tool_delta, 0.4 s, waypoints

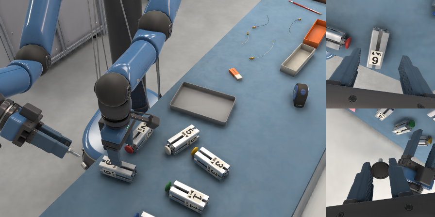R -223 618 464, 83 50 -23, -7 52 85, 28. L -110 743 547, 0 100 0, -34 0 -94, 64. Camera 870, 0 73 69, 100 0 0

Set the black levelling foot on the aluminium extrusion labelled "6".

R538529528500500500472 L499498564500500500500
